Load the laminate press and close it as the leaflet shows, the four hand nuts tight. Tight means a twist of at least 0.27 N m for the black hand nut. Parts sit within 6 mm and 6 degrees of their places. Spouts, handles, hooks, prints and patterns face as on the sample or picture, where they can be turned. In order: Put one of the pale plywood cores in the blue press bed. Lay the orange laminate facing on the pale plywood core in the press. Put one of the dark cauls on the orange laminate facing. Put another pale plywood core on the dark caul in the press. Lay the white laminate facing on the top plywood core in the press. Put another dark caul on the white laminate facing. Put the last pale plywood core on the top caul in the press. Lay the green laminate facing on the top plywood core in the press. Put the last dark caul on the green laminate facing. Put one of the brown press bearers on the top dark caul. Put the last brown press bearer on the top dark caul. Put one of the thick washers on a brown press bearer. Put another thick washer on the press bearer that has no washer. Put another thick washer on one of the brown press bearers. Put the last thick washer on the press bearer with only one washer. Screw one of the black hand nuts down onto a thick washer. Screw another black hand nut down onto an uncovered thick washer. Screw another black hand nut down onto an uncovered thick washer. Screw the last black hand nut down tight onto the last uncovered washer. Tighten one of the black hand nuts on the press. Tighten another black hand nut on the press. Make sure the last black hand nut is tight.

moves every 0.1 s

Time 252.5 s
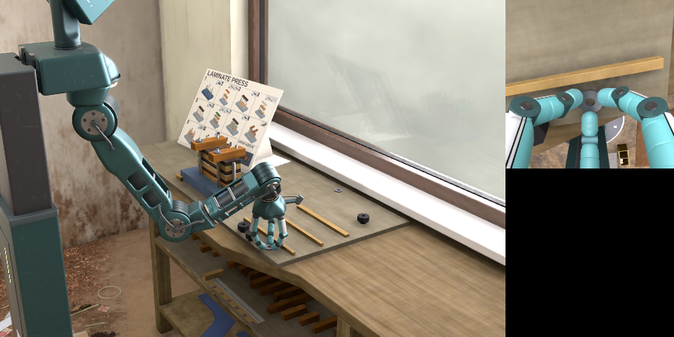C522 R510723669500600500484500401019t500482652i516509653m484509652e448694645

hold
hold
Rt500502500
hold
hold
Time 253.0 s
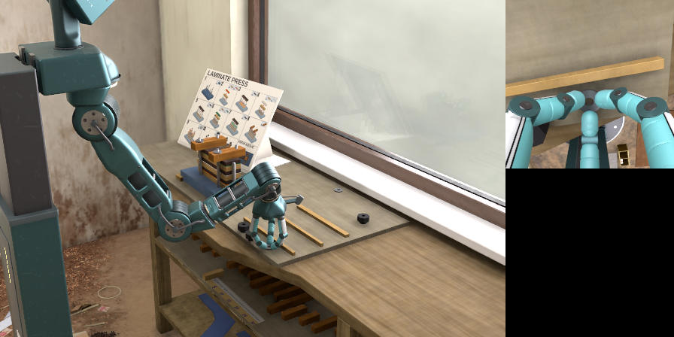C522 R510723669500600500484500401014t500485651i513508651m486508651e448694645

hold
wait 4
R499499500
R499496500
R500493501
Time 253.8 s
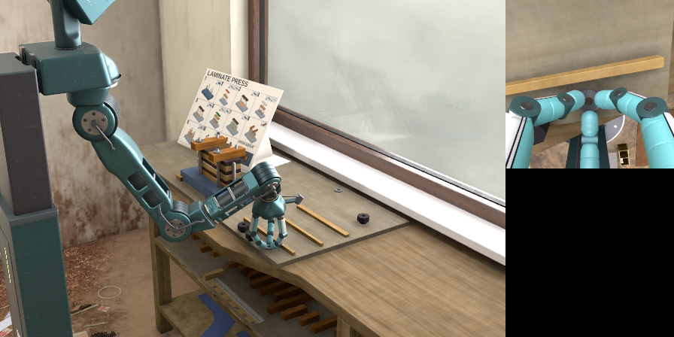C522 R510723669500600500484500401014t500485651i513507651m486508651e448694645

R500489500
R500486500
R500482501500500499500
R501471506502500495500
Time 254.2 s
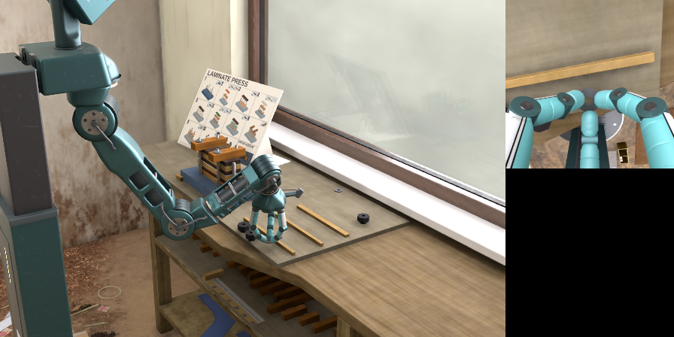C522 R510717669501600500484500401014t500485651i513507651m486508651e450692645

R502461513503500491500
R503458524502500493500
R504461533501500497500
R505466539501500500500
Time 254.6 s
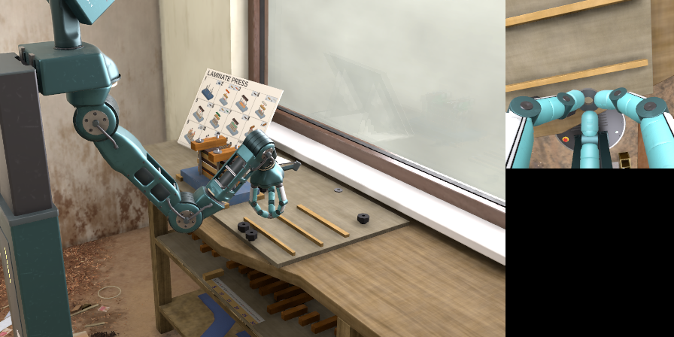C522 R512700678510599503484505401014t500485651i513507651m486508651e455688650

R505471543
R503474546501500502500
R501476548500500503500
R499479548499500504500
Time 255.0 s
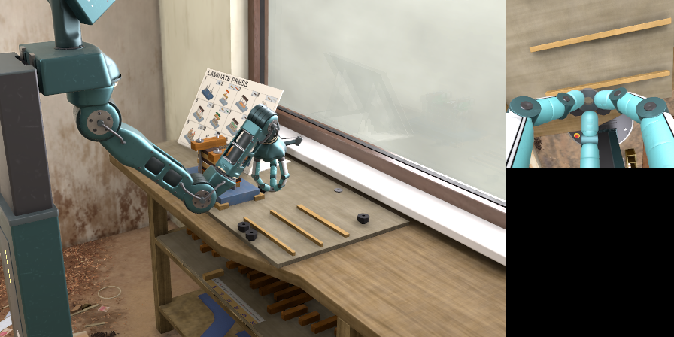C522 R513689697507600504484505401014t500485651i513507651m486508651e463679662

R496481549498500505500
R494483550498500505500
R492485550498500503500
R488487549
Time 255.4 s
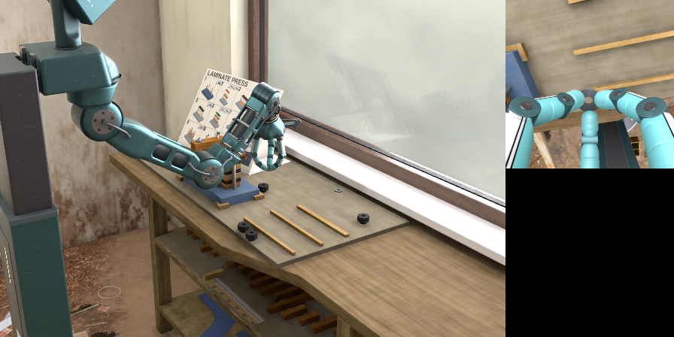C522 R511682719500600500484500401014t500485651i513507651m486508651e465668676

R485487548500500500500
R483488548
R481490548
R478493547
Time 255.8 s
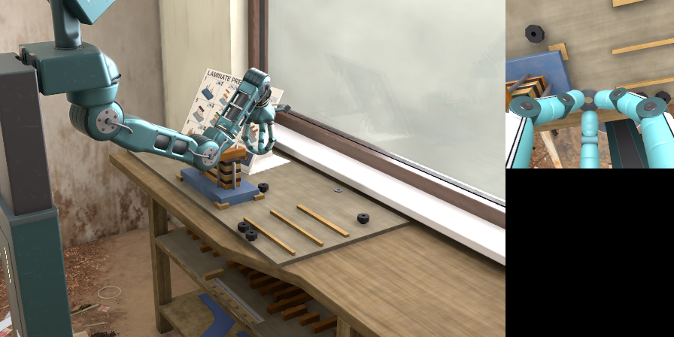C522 R504677739500600499484499401014t500485651i513507651m486508651e462661689

R475494546
R473495544
R472497542
R475500535
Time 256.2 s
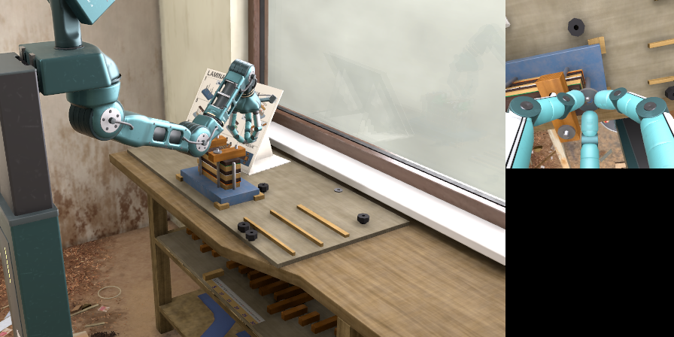C522 R492675758500600499484499401014t500485651i513507651m486508651e455655700

R479503527
R487505517
R493506509
R497505503
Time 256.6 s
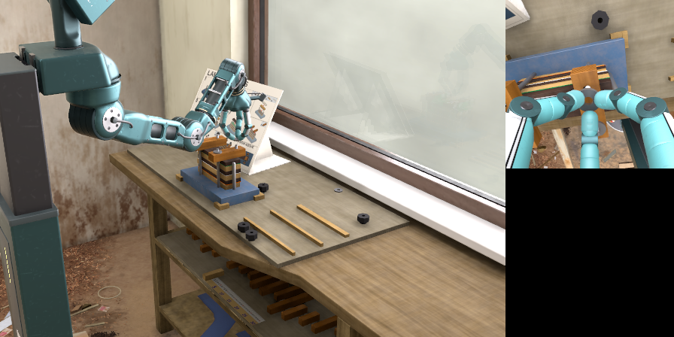C522 R486677767500600500484500401014t500485651i513507651m486508651e450654704

hold
hold
hold
R500501500
R500503499
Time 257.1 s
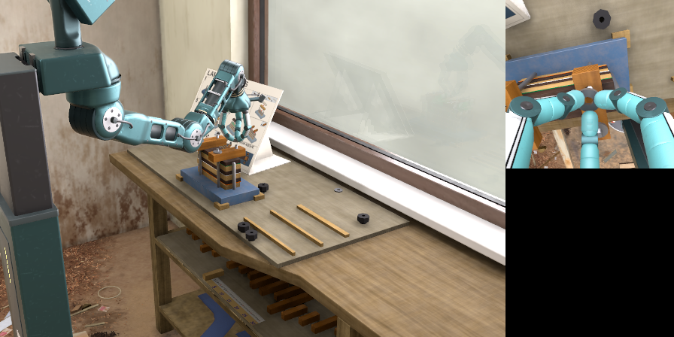C522 R486678767500600500484500401014t500485651i513507651m486508651e450654704

R499505498
R500505498
R500506499
R500506500
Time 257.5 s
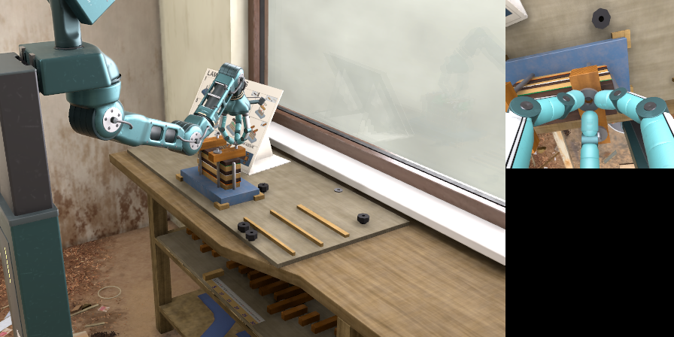C522 R486680766500600500484500401014t500485651i513507651m486508651e450656703

R500506500
R500506500
R500506500
R500505500
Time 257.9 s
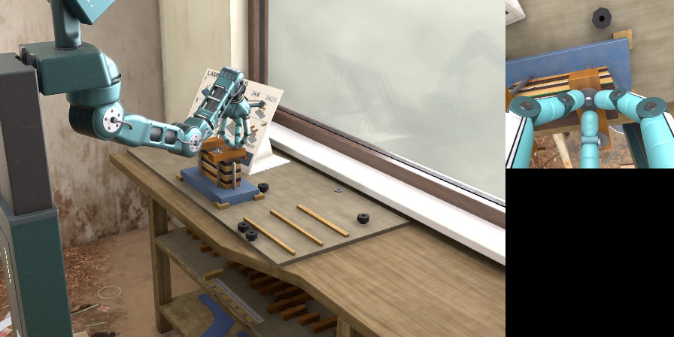C522 R486683766500600500484500401014t500485651i513507651m486508651e449658703

R500503500
hold
hold
Rm504498499
Rt500501499i498499499m502499499
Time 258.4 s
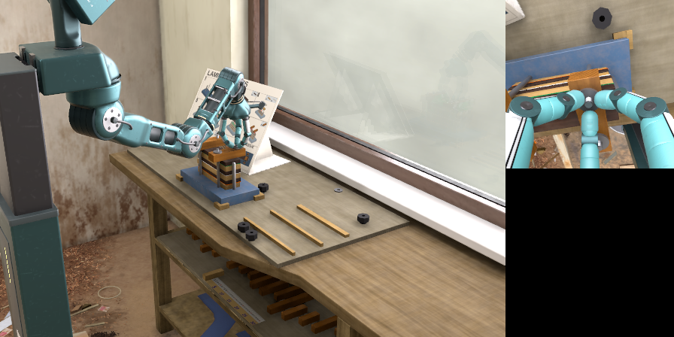C522 R486683766500600500484500401014t500485651i513507651m486508651e449658702

Rt500498501i502501501m499501501
Rt500495501i505503501m496502501
Ri505503502m495503502
Rm496502501
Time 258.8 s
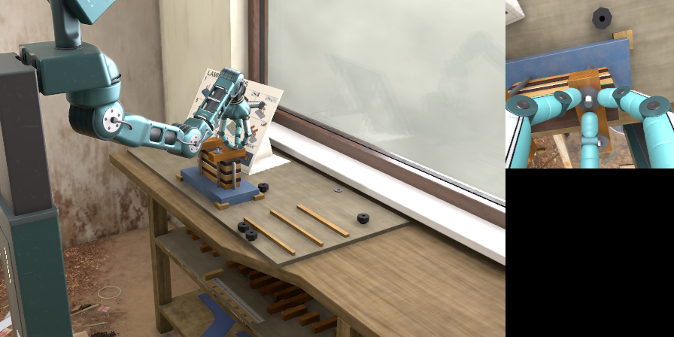C522 R486683766500600500484500401023t500480652i517510652m483510652e449658702

hold
R500496500
R500491500
R500488500
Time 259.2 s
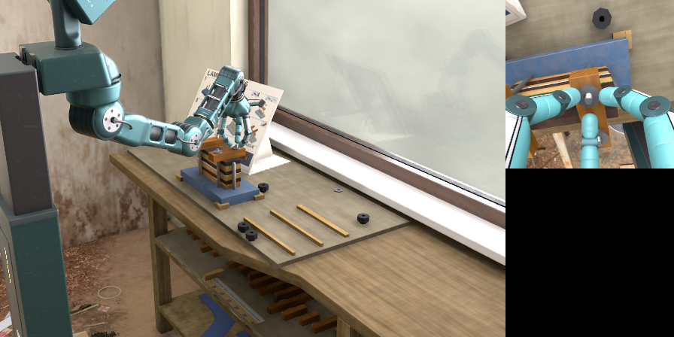C522 R486681766500600500484500401024t500480652i518510653m482510652e449657703

R502488498t500498500i502501500m498501500
R516495490500503500500
R533503480501506500500t500498500
R542511475500508500500
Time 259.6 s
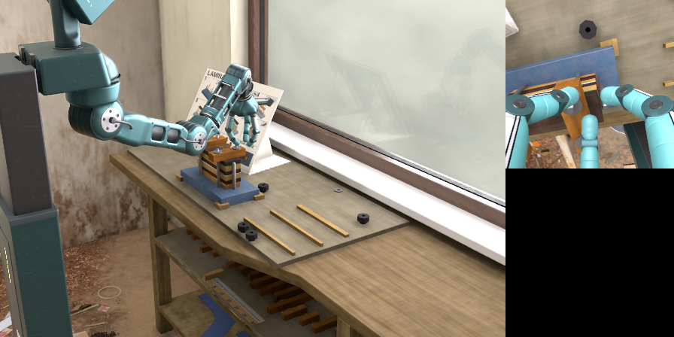C522 R495680761500600501478501402028t500478652i519511653m480511652e453656701

R543516474500508500500
R541521476500508500500
R539525477500507500500
R537528478500507500500
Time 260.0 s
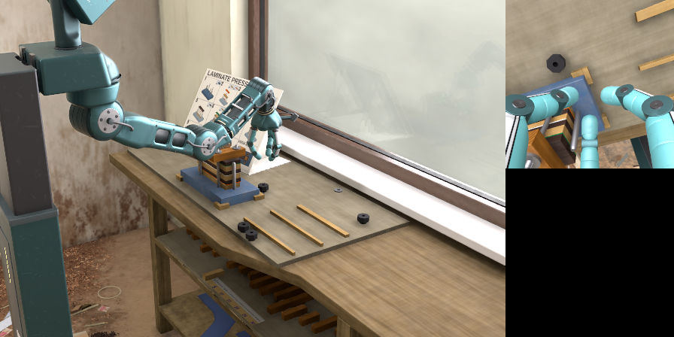C522 R512689751500600500467500405029t500477652i519511653m480511652e461656693

R535532479500507500500
R531537482500506499500
R526541485500504499500
R518538490500503499500
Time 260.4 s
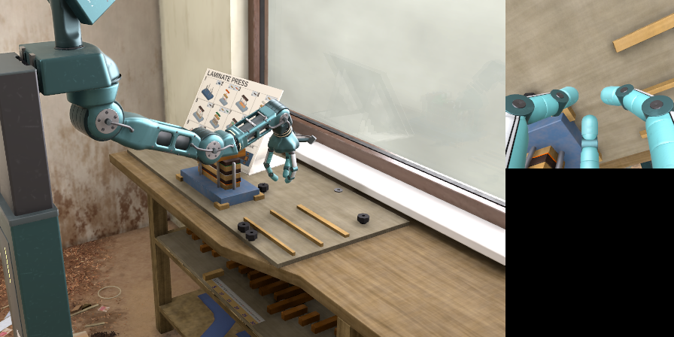C522 R524706743499600500460500408029t500477652i519511653m480511652e465657688

R511532494
R504523498
R501515499501501500500
R500507500
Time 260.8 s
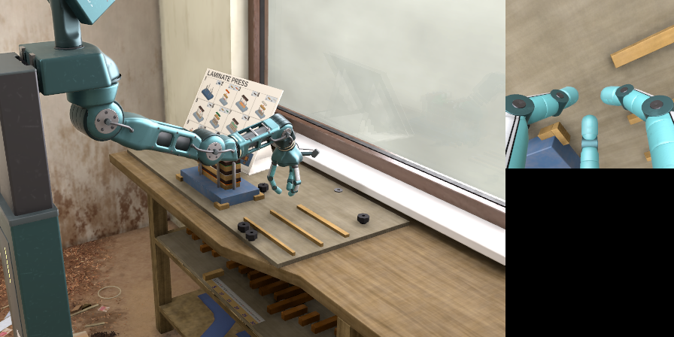C522 R526714742500600500458500409029t500477652i519511653m480511652e466657686

hold
hold
hold
B507500500
B519500500
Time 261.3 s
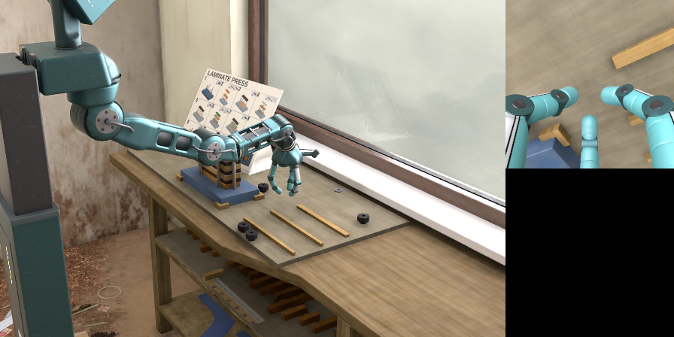C522 R527714743500600501458501409029t500477652i519511653m480511652e467658687

B533500501
B545500501
B555500501
B560500501
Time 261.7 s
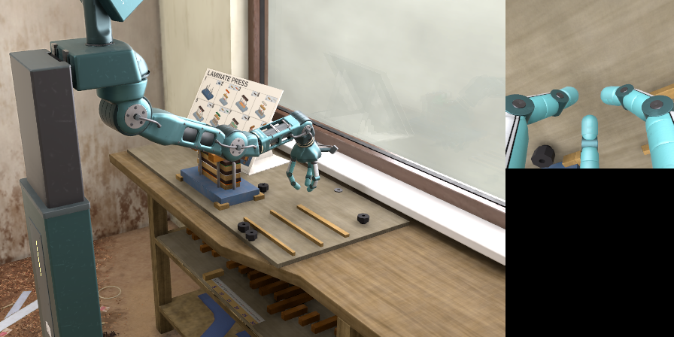C522 R544715754500600501459500409029t500477652i519511653m480511652e482658696

B562500501
B559500501
B553500501
B543500501
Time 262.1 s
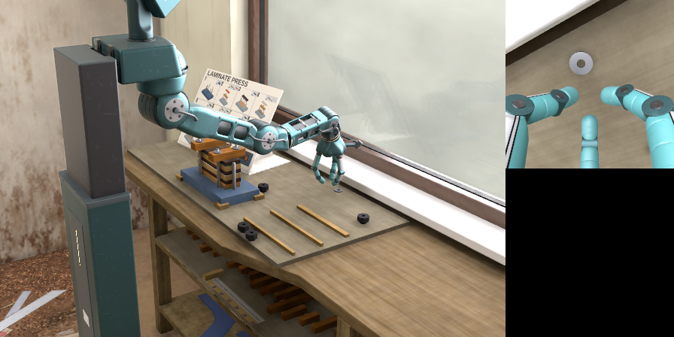C522 R565715767499600500459500409029t500477652i519511653m480511652e503658709

B532500501
B517500500
hold
hold
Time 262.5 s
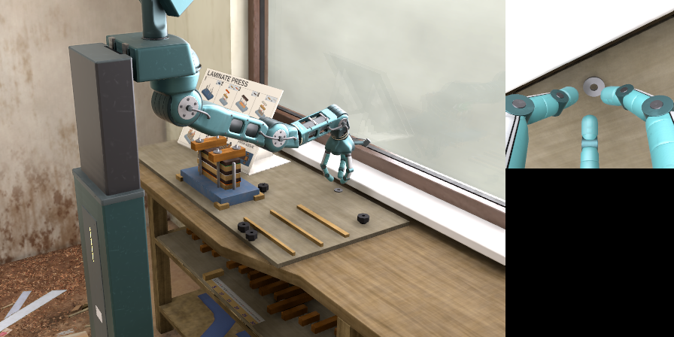C522 R571715770499600500459500409029t500477652i519511653m480511652e511657714

hold
hold
hold
hold
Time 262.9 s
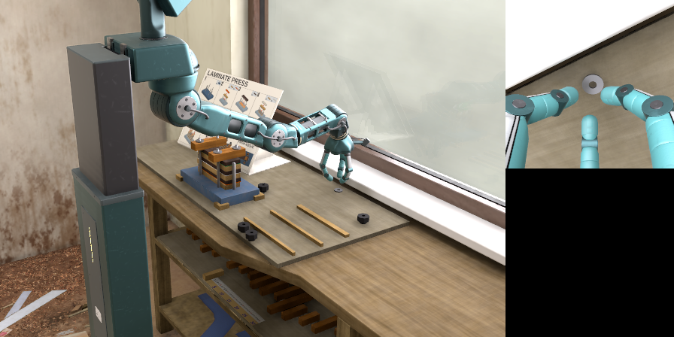C522 R570715770500600501459500409029t500477652i519511653m480511652e510658713

hold
hold
hold
hold
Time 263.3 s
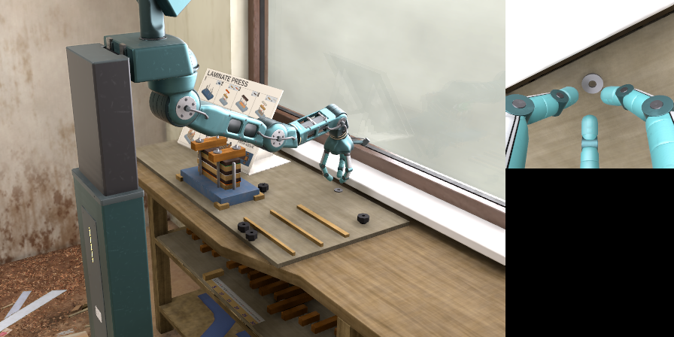C522 R570714770500600501459500409029t500477652i519511653m480511652e510658713

R503501499
R505501497
R504500497499500500500
R501500499
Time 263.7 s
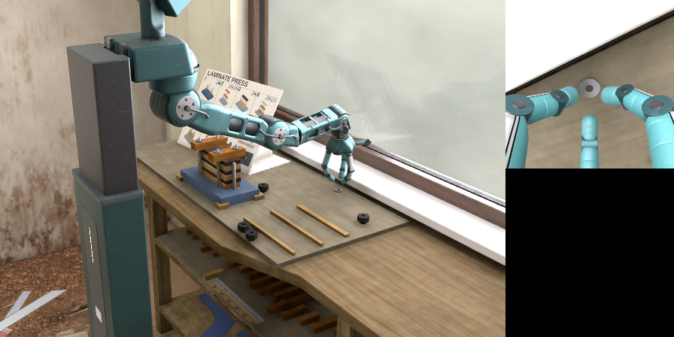C522 R572715769500600500459500409029t500477652i519511653m480511652e512656713

hold
hold
R500512500
R499523500
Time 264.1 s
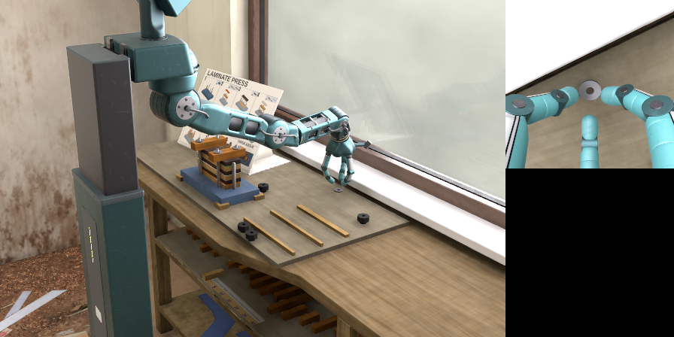C522 R571718769500600499459499409029t500477652i519511653m480511652e512655714

R499523500
R500515501501500499500
R501508500
hold
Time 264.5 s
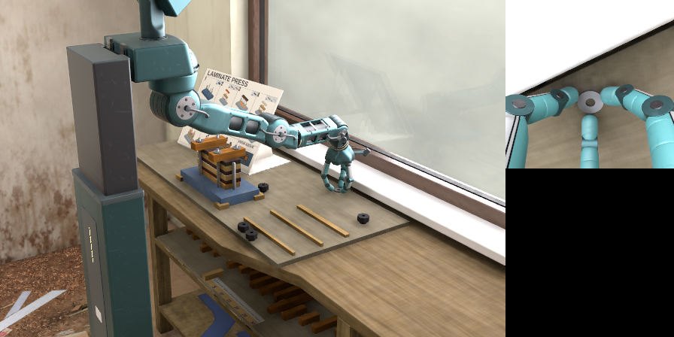C522 R571723769501600500459500409028t500477652i519511652m480511652e512654714

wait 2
R500502500i501501500
Rt500503500i498499500m502499500
Rt500505500i496498500m504498500
hold
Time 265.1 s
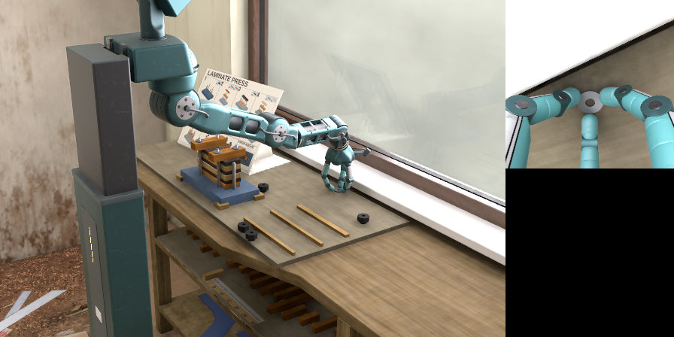C522 R571723769501600500459501409023t500481652i517510652m482510652e512654714

Rt500505500i496498500m504498500
Rt500505500i496498500m504498500
Rt500501500i499499500m501500500
Rt500503498i495497497m505497497
Rt500504497i493496496m507496496
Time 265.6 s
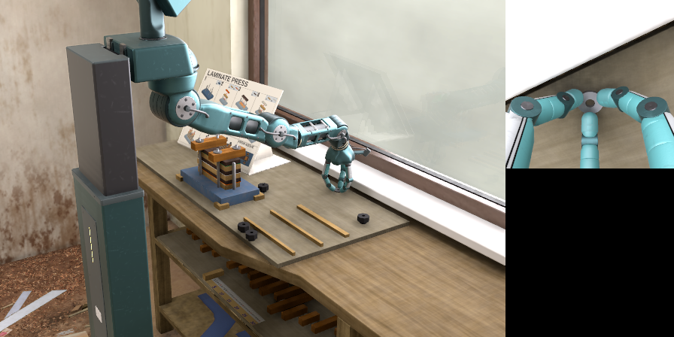C522 R572723769501600500459501409017t500484652i514508652m484509652e512654714

Rt500506497i492496496m508496496
Ri494497498m506497498
hold
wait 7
R499500500
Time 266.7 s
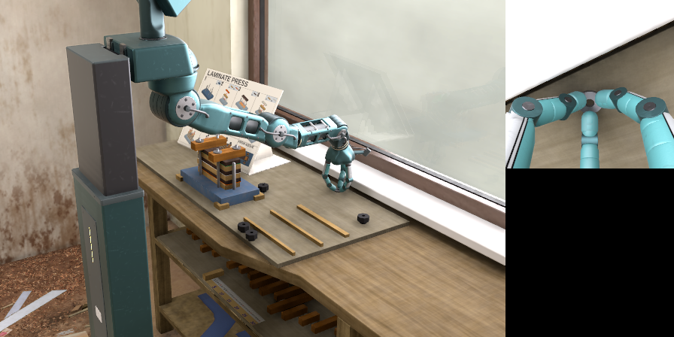C522 R572723769501600500459501409014t500487651i514508652m485508651e512654714

R499496500
R500492500
R500489500
R500487499
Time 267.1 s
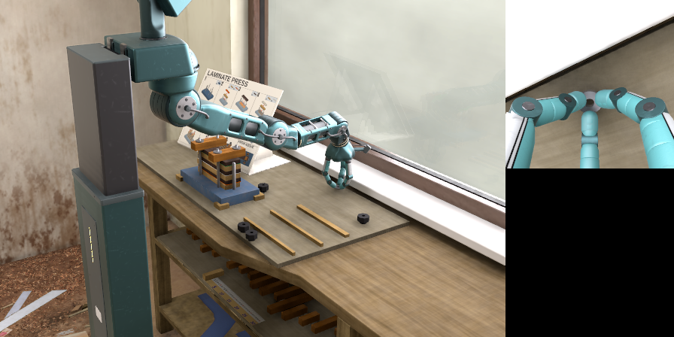C522 R571720769501600500459500409014t500487651i513508652m486508652e511656713

R499482500
R494470502500499500500
R486459503500497500500
R475456505500495500500
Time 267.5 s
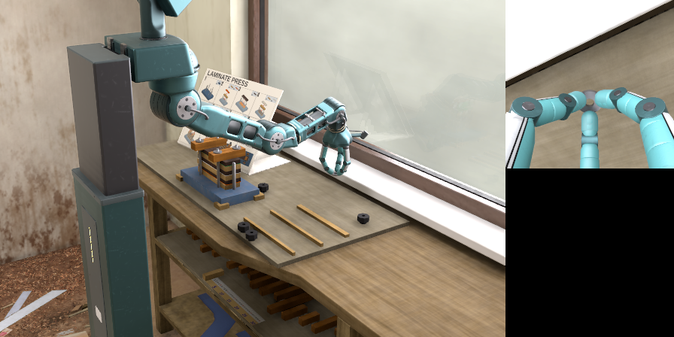C522 R568706770501600501461501408014t500487651i513508652m486508652e509659713

R466460508499493501500
R460467510499491501500
R458471511500490501500
R455475511500490501500
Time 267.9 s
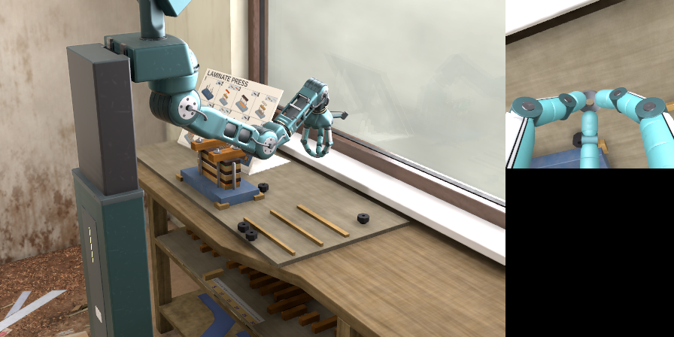C522 R551692774501600501474501404014t500487651i513508652m486508652e504664716

R453477511499490501500
R451480512499489501500
R451483512500489500500
R450484513500489500500
